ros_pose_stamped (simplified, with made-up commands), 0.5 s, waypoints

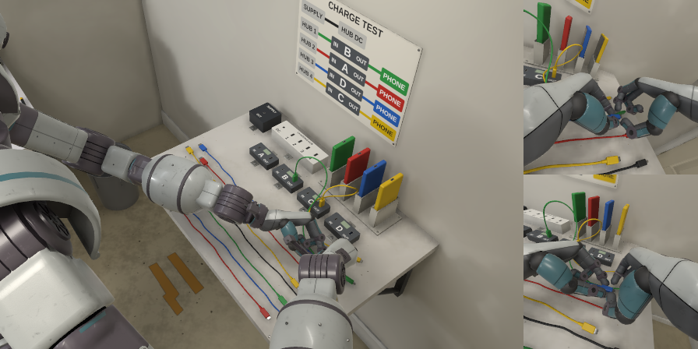R 594 -262 843, 0 34 -94, 100 -1 0, 10, tips 24 37 133, 26 80 135, 9 55 92. L 593 -231 847, -2 -85 -53, -100 1 1, 0, tips 26 -45 153, 24 -72 155, 9 -54 83. Base. Camera 73 -696 1882, 41 55 -73, 80 -60 0
right_pose: {position: {x: 0.5937, y: -0.2616, z: 0.8426}, orientation: {x: -0.698, y: -0.694, z: -0.123, w: 0.123}}
right_gripper: {position: 0.0101}
right_thumb: {thumb_x: 0.0242, thumb_y: 0.0369, thumb_z: 0.1327}
right_index: {index_x: 0.0259, index_y: 0.0801, index_z: 0.1353}
right_middle: {middle_x: 0.0086, middle_y: 0.0546, middle_z: 0.0924}
left_pose: {position: {x: 0.5928, y: -0.2315, z: 0.8471}, orientation: {x: 0.617, y: -0.619, z: 0.338, w: 0.350}}
left_gripper: {position: 0.0000}
left_thumb: {thumb_x: 0.0257, thumb_y: -0.0449, thumb_z: 0.1535}
left_index: {index_x: 0.0244, index_y: -0.0721, index_z: 0.1550}
left_middle: {middle_x: 0.0087, middle_y: -0.0543, middle_z: 0.0835}
base: {forward: 0.0000, left: 0.0000, turn_left: 0.000}

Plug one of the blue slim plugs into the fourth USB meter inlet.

right_pose: {position: {x: 0.5937, y: -0.2909, z: 0.8722}, orientation: {x: -0.689, y: -0.685, z: -0.166, w: 0.168}}
right_gripper: {position: 0.0103}
right_thumb: {thumb_x: 0.0243, thumb_y: 0.0370, thumb_z: 0.1327}
right_index: {index_x: 0.0258, index_y: 0.0805, index_z: 0.1352}
right_middle: {middle_x: 0.0086, middle_y: 0.0547, middle_z: 0.0926}
left_pose: {position: {x: 0.5928, y: -0.2314, z: 0.8471}, orientation: {x: 0.617, y: -0.619, z: 0.338, w: 0.350}}
left_thumb: {thumb_x: 0.0275, thumb_y: -0.0615, thumb_z: 0.1475}
left_index: {index_x: 0.0269, index_y: -0.0560, index_z: 0.1492}
left_middle: {middle_x: 0.0087, middle_y: -0.0543, middle_z: 0.0837}
base: {forward: -0.0001, left: -0.0002, turn_left: 0.000}
